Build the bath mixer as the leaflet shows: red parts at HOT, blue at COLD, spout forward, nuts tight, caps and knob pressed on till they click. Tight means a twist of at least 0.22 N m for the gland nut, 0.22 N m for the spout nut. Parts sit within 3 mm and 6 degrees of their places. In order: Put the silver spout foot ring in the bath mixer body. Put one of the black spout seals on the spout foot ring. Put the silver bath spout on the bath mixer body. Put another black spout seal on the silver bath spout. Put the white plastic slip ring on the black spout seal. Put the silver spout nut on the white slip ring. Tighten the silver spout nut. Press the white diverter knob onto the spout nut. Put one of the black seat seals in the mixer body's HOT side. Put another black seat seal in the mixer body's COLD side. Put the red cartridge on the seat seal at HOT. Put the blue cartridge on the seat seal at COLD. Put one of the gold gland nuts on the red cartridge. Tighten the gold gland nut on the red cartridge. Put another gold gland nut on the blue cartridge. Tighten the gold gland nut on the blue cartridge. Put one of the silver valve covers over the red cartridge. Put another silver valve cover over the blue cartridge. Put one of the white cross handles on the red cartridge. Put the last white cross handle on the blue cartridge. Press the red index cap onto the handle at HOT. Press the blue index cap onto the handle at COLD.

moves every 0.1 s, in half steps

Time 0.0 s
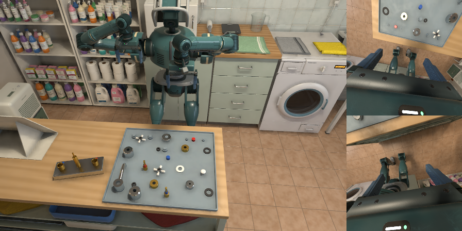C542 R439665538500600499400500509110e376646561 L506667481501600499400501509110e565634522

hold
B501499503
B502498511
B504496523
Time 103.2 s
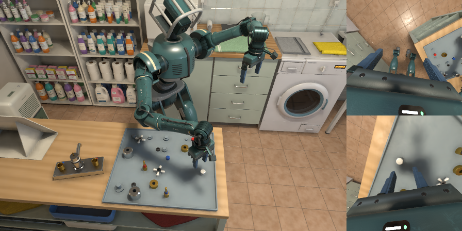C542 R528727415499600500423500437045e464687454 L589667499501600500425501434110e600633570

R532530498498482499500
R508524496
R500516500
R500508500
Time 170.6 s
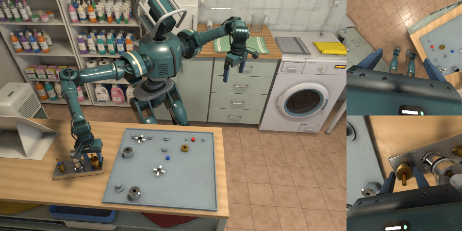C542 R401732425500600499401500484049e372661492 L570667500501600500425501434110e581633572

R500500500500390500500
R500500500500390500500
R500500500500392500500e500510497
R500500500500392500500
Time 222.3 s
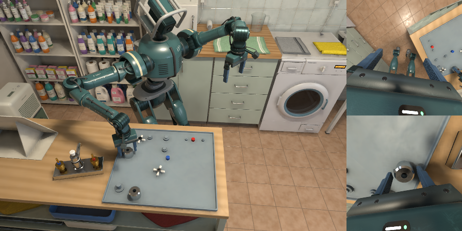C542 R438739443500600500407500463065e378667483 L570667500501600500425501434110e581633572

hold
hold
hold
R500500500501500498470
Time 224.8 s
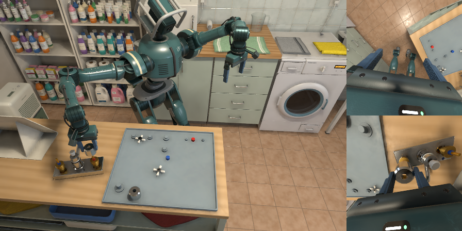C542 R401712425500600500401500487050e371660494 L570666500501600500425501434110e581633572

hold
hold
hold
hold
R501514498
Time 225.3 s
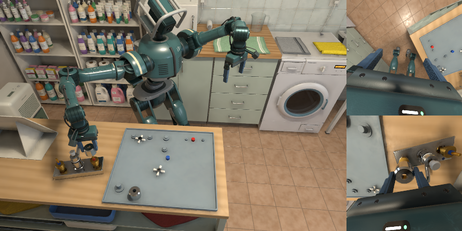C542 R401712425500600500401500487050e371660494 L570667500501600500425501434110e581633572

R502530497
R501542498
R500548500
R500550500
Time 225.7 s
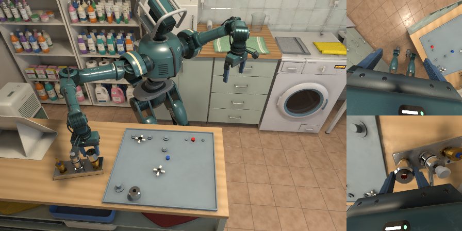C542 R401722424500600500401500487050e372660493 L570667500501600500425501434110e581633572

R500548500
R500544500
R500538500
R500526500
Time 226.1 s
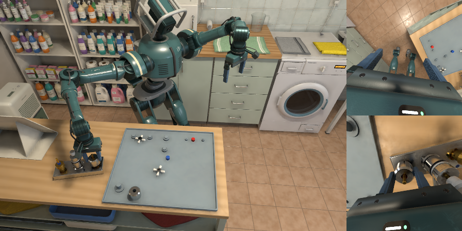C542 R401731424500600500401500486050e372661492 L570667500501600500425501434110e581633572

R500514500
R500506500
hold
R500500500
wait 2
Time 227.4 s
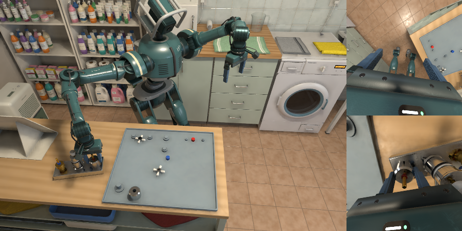C542 R401733424500600500401500487050e373661492 L570667500501600500425501434110e581633572

hold
hold
R500500500500500500515
hold
hold
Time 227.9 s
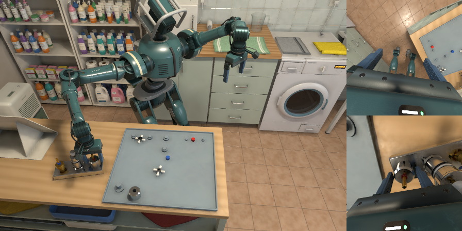C542 R401733424500600500401500487065e372661492 L570667500501600500425501434110e581633572

hold
R500494500
R500474500
R500448500
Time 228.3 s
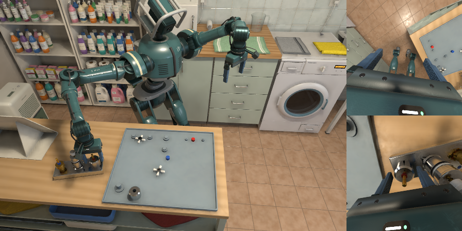C542 R401732424500600500401500487065e372661492 L570667500501600500425501434110e581633572

R502422497
R518422486502498501500
R548454464502492501500
R573488446500486500500
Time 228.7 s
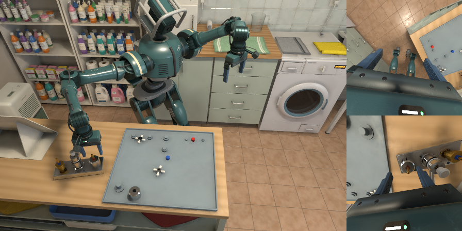C542 R404717422500600500401500485065e374662489 L570666501501600500425501434110e581633572

R584508439500486500500
R585516437500486500500
R584518439500486500500
R584518439499486502500
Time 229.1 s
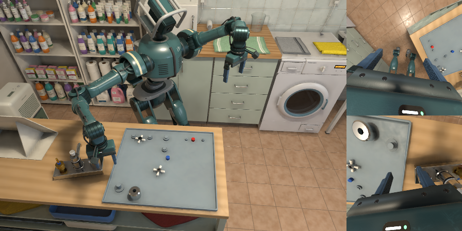C542 R422719409500600501403501475065e388676472 L570666500501600500425501434110e581633572

R584518439499486502500
R584518439497486500500e594522445
R585518437498488499500
R578518439497488500500
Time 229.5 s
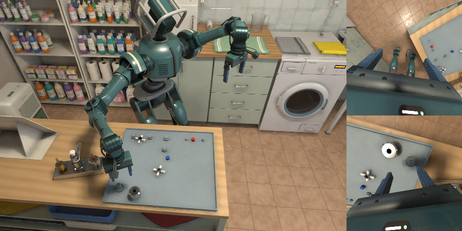C542 R443723394500600501407501464065e410682460 L570666500501600500425501434110e581633572

R569528448497488500500
R552534460497490500500
R526532477
R507524491
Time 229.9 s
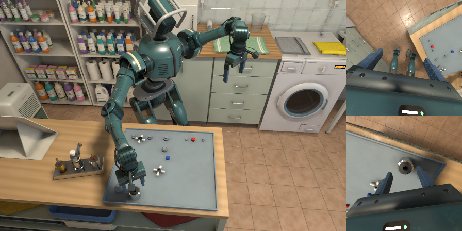C542 R455729386500600501409500458065e427683456 L570667500501600500425501434110e581633572

R500514497
R500506500
hold
R498502499
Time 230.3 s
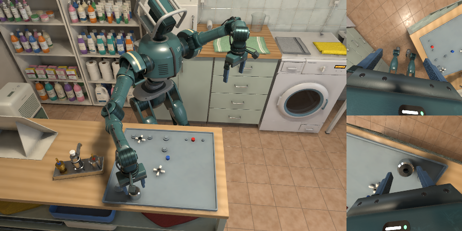C542 R455731386500600500409500458065e427684456 L570667500501600500425501434110e581633572

hold
hold
hold
R496514502
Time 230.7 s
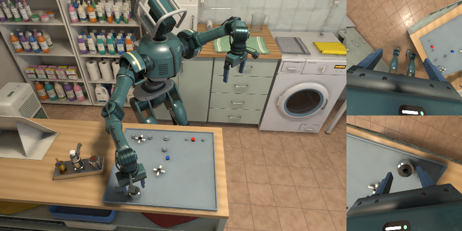C542 R454732386500600500409500458065e427684456 L570667500501600500425501434110e581633572

R492528504
R493534502
R497532500
R500526500
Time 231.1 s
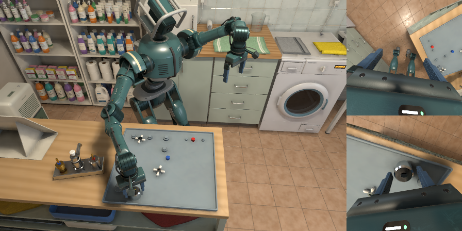C542 R453739386500600500409500458065e426687456 L570667500501600500425501434110e581633572

R499518502
R500508500
hold
hold
hold
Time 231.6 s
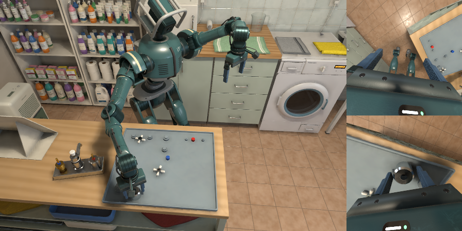C542 R453741386500600500409500458065e426688457 L570667500501600500425501434110e581633572

R500500500500500500470
hold
hold
hold
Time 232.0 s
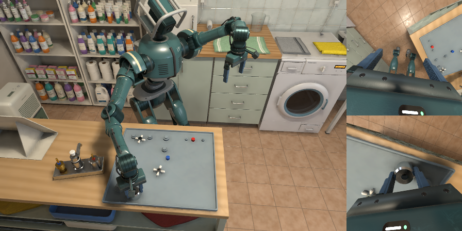C542 R453741386500600500409500458050e426688456 L570667500501600500425501434110e581633572

hold
hold
R500488500
R500464500
R482444506500502500500
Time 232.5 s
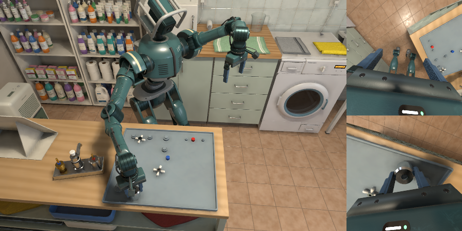C542 R453737386500600500409500458050e426687456 L570667500501600500425501434110e581633572

R451436520500506500500
R424442529501510498500
R410450534503508500500
R406456535502508501500
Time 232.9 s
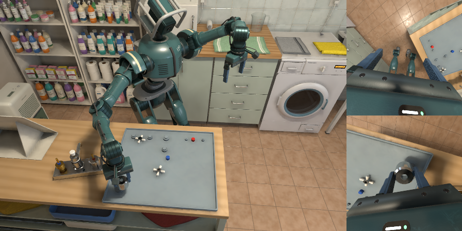C542 R439725392500600500407500463050e410683460 L570666500501600500425501434110e581633572

R404458534500508500500
R404458534501508498500
R403456536503508500500
R406458535502508501500
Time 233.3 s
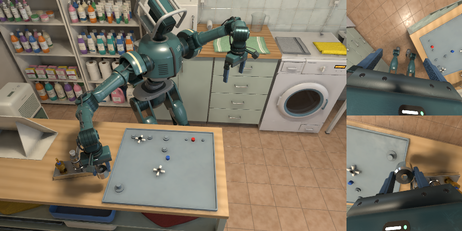C542 R418715399500600500405500469050e394678468 L570666500501600500425501434110e581633572

R406458535500508500500
R406456535500508500500
R404456534500508500500
R403464536500510500500
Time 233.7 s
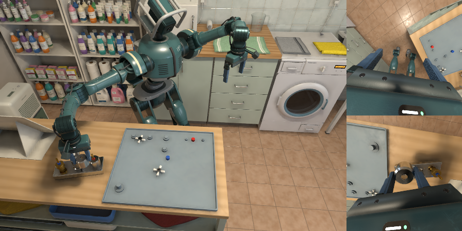C542 R397706407500600500403500474050e382670478 L570667500501600500425501434110e581633572

R400476536502512501500
R398488537502510501500e468476544
R400496536500508500500e471482543
R407510534500508500500e475484541
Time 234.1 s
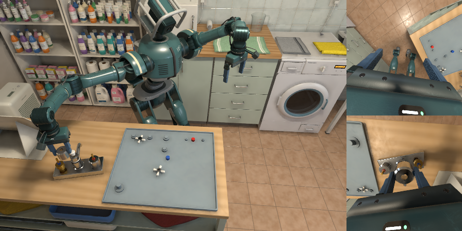C542 R375703414500600500402500482050e375665488 L570667500501600500425501434110e581633572

R418526530500508500500e480488535
R443534521500506500500
R471534511
R493526502
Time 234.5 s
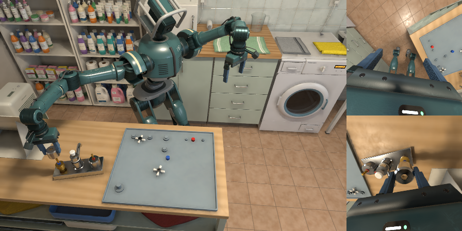C542 R362709419501600500401501486050e371663493 L570666500501600500425501434110e581633572

R500514500
R502506501
hold
hold
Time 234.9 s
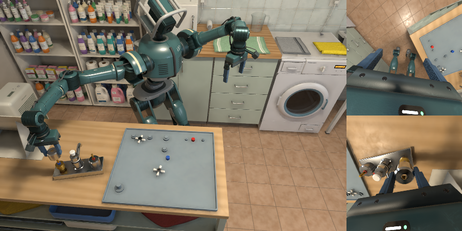C542 R362712419500600500401500486050e371663493 L570667500501600500425501434110e581633572

R500500500
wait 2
R500514500
R498530499
R498542499
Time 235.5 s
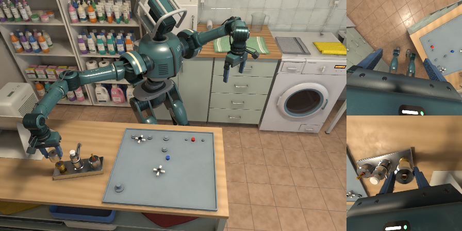C542 R361716419500600500401500486050e371663493 L570667500501600500425501434110e581633572

R500548500
R500550500
R500550500
R500546500
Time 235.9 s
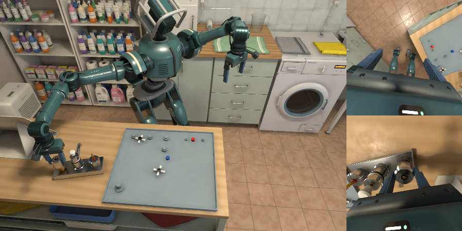C542 R361726419500600500401500486050e371664493 L570666500501600500425501434110e581633572

R500538500
R500526500
R500516500
R499508502
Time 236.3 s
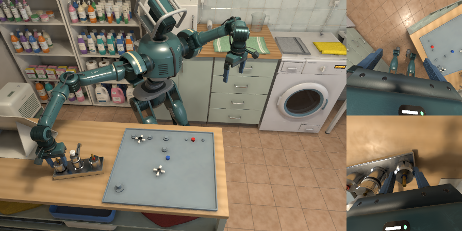C542 R361733419500600500401500486050e372665492 L570667500501600500425501434110e581633572

hold
hold
hold
R500504500
R500510500
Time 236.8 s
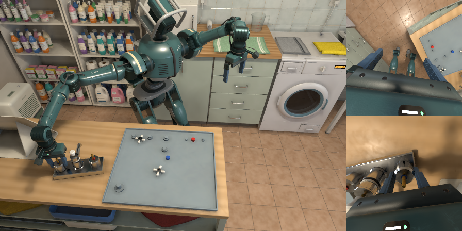C542 R361733419500600500401500486050e371665492 L570667500501600500425501434110e581633572

hold
R500504500
hold
hold
R500500500
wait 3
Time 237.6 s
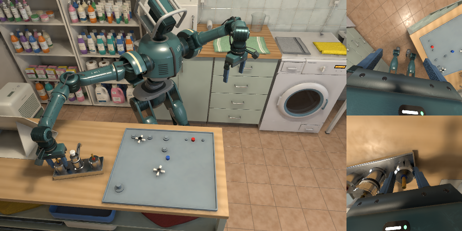C542 R361734419500600500401500486050e372665492 L570667500501600500425501434110e581633572

R500502500500500500523
hold
R500500500
hold
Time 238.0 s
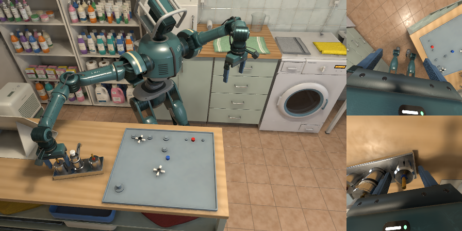C542 R361734419500600500401500486073e372665492 L570667500501600500425501434110e581633572

hold
hold
R500492500
R500472500
R501446498
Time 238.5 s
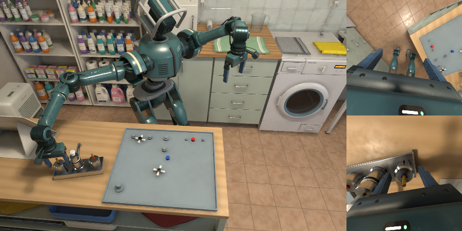C542 R361731419500600500401500486073e371665493 L570667500501600500425501434110e581633572

R503420500
R509408505500496500500
R528412517500488500500
R549430525502478501500
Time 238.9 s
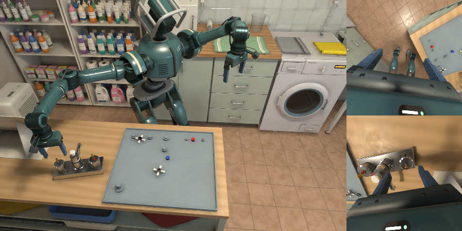C542 R364713421500600500402500482073e370662495 L570667500501600500425501434110e581633572

R562462534502470501500
R573490540500468500500
R578502543501470498500
R582508544501468498500
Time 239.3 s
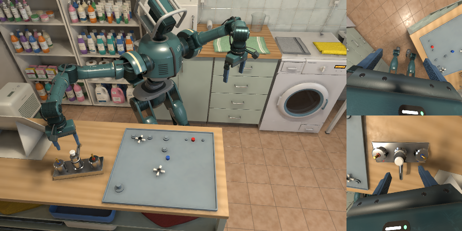C542 R377708428499600500407499463073e367659503 L570667500501600500425501434110e581633572

R584514545501466498500
R585518547501468498500
R589520549501470498500e495508509
R590524548501470498500
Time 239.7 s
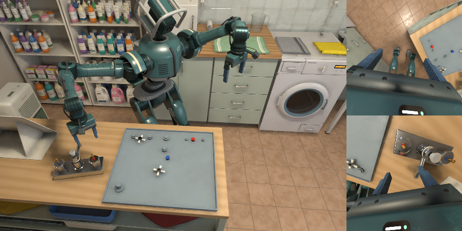C542 R395711438499600500419499441073e366659507 L570666500501600500425501434110e581633572

R590524548501470498500
R591524549501468498500
R591524549501468498500
R590526548501466498500
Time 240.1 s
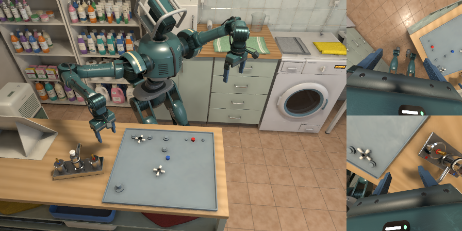C542 R418717450499600500437499422073e366660504 L570667500501600500425501434110e581633572

R590524548501466498500
R589524549501466498500
R589524549501468498500
R585528547501470498500
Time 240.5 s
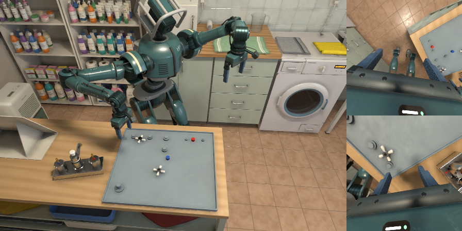C542 R435721459499600500456500410073e371663494 L570667500501600500425501434110e581633572

R574534538500472500500
R553536529501478498500
R528532517501488498500
R509524507
